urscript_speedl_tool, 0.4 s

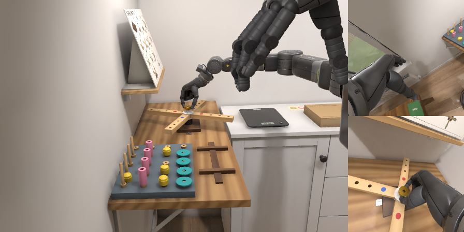R 44 421 1283, -16 96 -23, -82 0 58, 16, tips 15 26 124, 15 69 125, 7 45 63, -11 42 56, -22 42 51. L 137 83 347, 0 100 0, 100 0 -8, 96, tips 15 12 123, 21 -106 124, 4 -106 125, -13 -107 122, -28 -104 102. Base. Camera 526, -2 34 94, 100 5 0

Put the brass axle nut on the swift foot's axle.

speedl(in_tool([-0.004, -0.002, 0.016, 0.00, 0.00, 0.00]), a=5) # right
rq_move(253) # right
set_thumb([0.000, 0.000, 0.000]) # right
set_index([0.000, 0.000, 0.000]) # right
set_middle([0.000, 0.000, 0.000]) # right
set_ring([0.000, 0.000, 0.000]) # right
set_little([0.000, 0.000, 0.000]) # right
speedl(in_tool([0.000, 0.001, 0.000, 0.00, 0.00, 0.00]), a=5) # left
rq_move(0) # left
set_thumb([0.000, 0.000, 0.000]) # left
set_index([0.000, 0.000, 0.000]) # left
set_middle([0.000, 0.000, 0.000]) # left
set_ring([0.000, 0.000, 0.000]) # left
set_little([0.000, 0.000, 0.000]) # left
set_base([0.000, 0.000, 0.000])
